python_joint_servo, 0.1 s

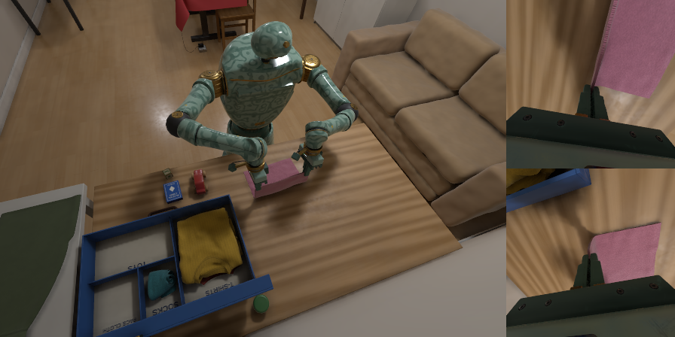R joints 121 38 -96 94 -117 98 115, 626 -175 863, 18 7 -98, -98 -2 -19, 3. L joints 101 15 -68 87 116 -128 24, 617 45 859, 20 -4 -98, -98 -5 -20, 3. Torso joints 135. Base. Camera 1031 -356 1677, -51 20 -84, 31 95 4
right.servo_j([2.119, 0.660, -1.676, 1.639, -2.045, 1.703, 2.009])
right.gripper.move(0.003)
left.servo_j([1.761, 0.263, -1.180, 1.514, 2.020, -2.242, 0.426])
left.gripper.move(0.003)
torso.move(0.135)
base.move(0.000, 0.000, 0.000)

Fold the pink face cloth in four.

right.servo_j([2.118, 0.650, -1.681, 1.612, -2.053, 1.687, 1.972])
right.gripper.move(0.001)
left.servo_j([1.759, 0.261, -1.176, 1.507, 2.013, -2.241, 0.419])
